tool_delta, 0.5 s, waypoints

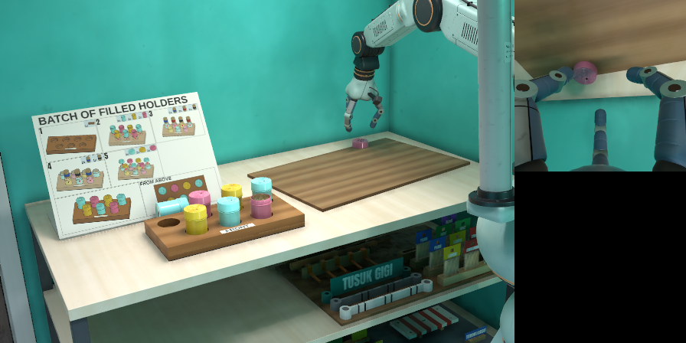R 279 500 1864, -9 97 24, -98 -12 14, 74, tips 0 -45 147, 39 23 147, -39 23 147. Base. Camera 602, -2 33 95, 100 5 0

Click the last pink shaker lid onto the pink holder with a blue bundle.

R474498519497493502501t500500500i500500500m500500500 B500500500
